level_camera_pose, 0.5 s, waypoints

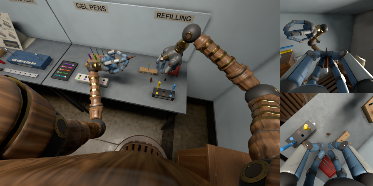R 155 599 519, -31 95 5, 15 0 99, 21, tips 0 -20 179, 21 0 179, 0 20 179, -20 0 179. L -85 479 489, 87 -46 -19, -21 -68 70, 6, tips 0 13 178, 13 0 179, 0 -13 179, -13 0 178. Camera 771, 0 88 48, 100 0 0
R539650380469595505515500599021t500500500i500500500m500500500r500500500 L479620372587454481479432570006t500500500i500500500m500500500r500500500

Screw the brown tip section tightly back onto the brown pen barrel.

R551671384499600500582501557021m500499499r501500500 L479620372587454481479432570000t499493496i490500494m499510495r512500493
